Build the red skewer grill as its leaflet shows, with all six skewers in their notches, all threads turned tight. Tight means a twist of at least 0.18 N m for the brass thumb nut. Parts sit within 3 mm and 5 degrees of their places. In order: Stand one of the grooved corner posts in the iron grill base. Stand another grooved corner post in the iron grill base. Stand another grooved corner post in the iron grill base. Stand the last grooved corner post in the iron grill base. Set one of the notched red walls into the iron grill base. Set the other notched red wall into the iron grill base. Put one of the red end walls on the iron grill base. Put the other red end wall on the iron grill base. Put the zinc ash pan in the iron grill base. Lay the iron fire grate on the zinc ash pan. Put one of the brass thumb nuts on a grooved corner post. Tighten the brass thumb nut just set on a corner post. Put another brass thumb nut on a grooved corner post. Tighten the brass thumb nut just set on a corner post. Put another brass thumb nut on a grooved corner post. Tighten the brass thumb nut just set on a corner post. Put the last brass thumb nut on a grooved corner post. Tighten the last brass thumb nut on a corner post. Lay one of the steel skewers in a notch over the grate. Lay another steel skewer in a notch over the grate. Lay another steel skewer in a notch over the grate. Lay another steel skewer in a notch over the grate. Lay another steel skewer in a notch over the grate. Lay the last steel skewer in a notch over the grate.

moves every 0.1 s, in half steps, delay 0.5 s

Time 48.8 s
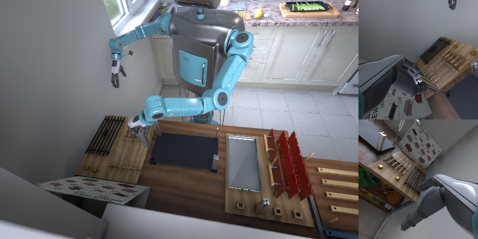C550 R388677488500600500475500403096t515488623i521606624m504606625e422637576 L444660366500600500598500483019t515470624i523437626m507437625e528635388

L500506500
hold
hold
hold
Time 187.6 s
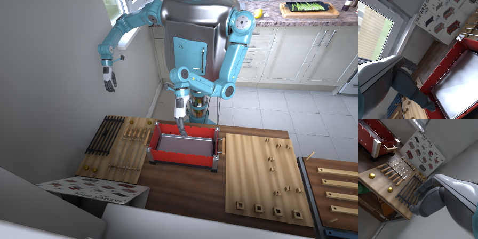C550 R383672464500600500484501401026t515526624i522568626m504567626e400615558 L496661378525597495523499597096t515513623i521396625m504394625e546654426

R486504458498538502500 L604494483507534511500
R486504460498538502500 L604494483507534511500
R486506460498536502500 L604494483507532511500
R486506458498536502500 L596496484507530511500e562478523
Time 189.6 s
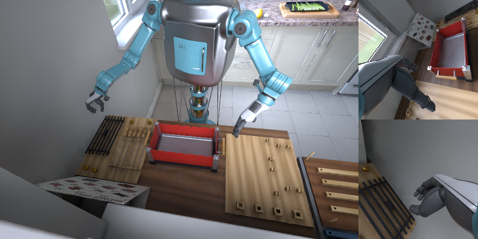C550 R368677421493600500401493492026t515526624i522568626m504567626e414643493 L558658367500600500581500558096t515513623i521396625m504394625e604648432

R500500498
R500500500500500500500
hold
hold
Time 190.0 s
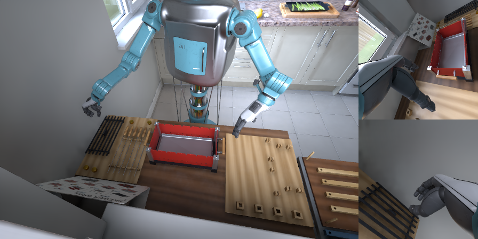C550 R366678414492600502401492514026t515526624i522568626m504567626e418637479 L558658367500600500581500558096t515513623i521396625m504394625e604648432

R500498500
L500506500e514498501
Re492510501 L500514500e524498501
R500498500e490518501 L500524500e526504501
Re490526499 L500528498e524510499
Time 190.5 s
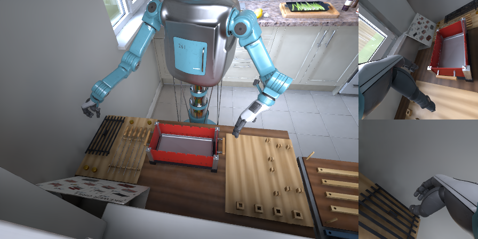C550 R365678413491600501402491517026t515526624i522568626m504567626e419636478 L558658367500600500581500558096t515513623i521396625m504394625e604648432

Re490532497 L500534500e522516498
Re488534497 L500536500e522520498
Re487534495 L500540500e520522500
R500500500e488534495 L500538500e518524500
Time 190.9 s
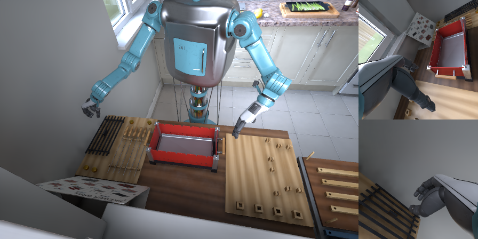C550 R365678413491600501402491517026t515526624i522568626m504567626e418638478 L558660367500600500581500558096t515513623i521396625m504394625e607648433

Re489532493 L500536500e516522500
Re491526493 L500532500e514518499
R500500500e492520495 L500526500e514510499
R500502500e494516495 L500518500e514504499
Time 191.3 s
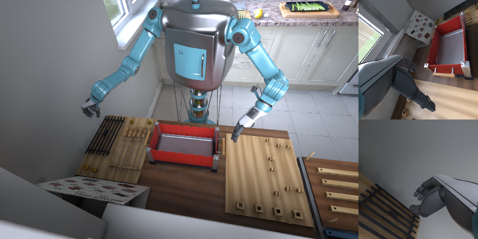C550 R365677413491600501402491517026t515526624i522568626m504567626e416644478 L558667367500600500581500558096t515513623i521396625m504394625e611651433

Le512496499
hold
hold
hold
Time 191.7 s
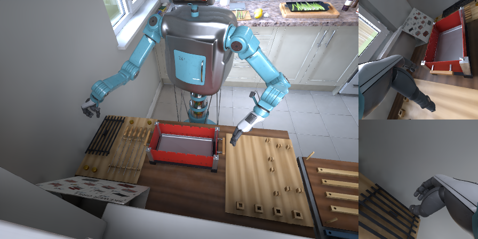C550 R365677413491600501402491517026t515526624i522568626m504567626e413651477 L558675367500600500581500558096t515513623i521396625m504394625e615655432

L500502500
hold
hold
hold
